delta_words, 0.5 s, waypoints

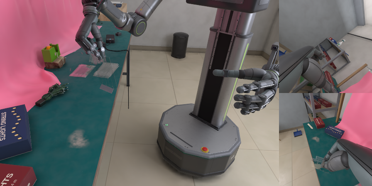R -147 300 766, 48 86 -17, -67 24 -70, 0, tips 18 48 149, 19 63 150, 8 53 76, -12 51 68, -26 49 62. L 242 243 465, -100 -3 -5, -5 11 99, 114, tips 18 13 147, 25 -124 148, 5 -124 149, -15 -125 145, -33 -123 122. Camera 1232, 2 52 85, 100 -3 0

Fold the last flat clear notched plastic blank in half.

R left 22 down 2 near 32 tipaway 11 tipright 7t501511497i502490497m500500500r500500500l500500500 L right 0 tipaway 0
